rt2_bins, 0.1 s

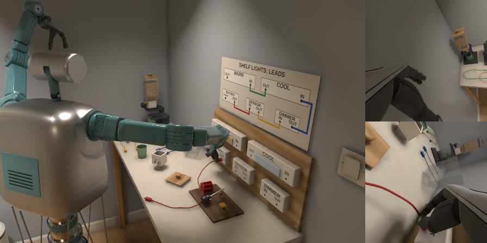R 426 -590 81, 33 -28 -90, 66 75 0, 0, tips 20 40 124, 18 55 124, 7 44 67. L 477 345 585, 0 -1 -100, -100 0 0, 96, tips 15 12 123, 21 -106 124, 4 -106 125. Base. Camera -744 -841 706, 88 32 -34, 34 -94 0

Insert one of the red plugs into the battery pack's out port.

0 126 131 128 129 129 122 255 128 126 129 128 129 129 128 128 128 128 128 128 128 128 128 0 128 128 128 128 128 128 128 128 128 128 128 128
